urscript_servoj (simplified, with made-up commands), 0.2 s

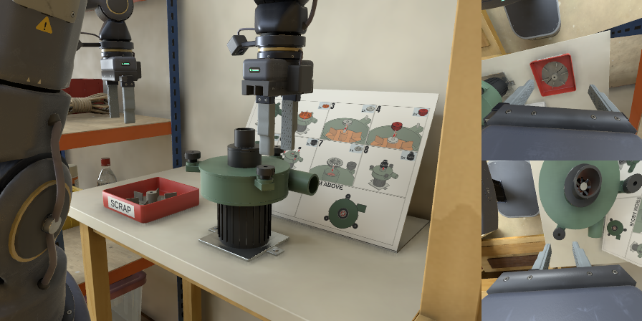R joints -32 16 -27 97 -13 71 97, 434 -215 199, 0 0 -100, 100 5 0, 42. L joints -17 12 -6 99 -19 73 3, 417 205 211, 0 0 -100, 24 97 0, 110. Torso joints 453. Base. Camera -8 -564 304, 70 68 -23, 69 -72 0
right: servoj([-0.5501, 0.2866, -0.4744, 1.6900, -0.2304, 1.2335, 1.6923])
right: rq_move(158)
left: servoj([-0.2930, 0.2134, -0.1004, 1.7263, -0.3331, 1.2826, 0.0554])
left: rq_move(1)
set_torso([0.453])
set_base([0.000, 0.000, 0.0000])

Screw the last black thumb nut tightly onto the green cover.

right: servoj([-0.4421, 0.2767, -0.4495, 1.5964, -0.2386, 1.3052, 1.3020])
right: rq_move(65)
set_base([0.000, 0.000, 0.0001])
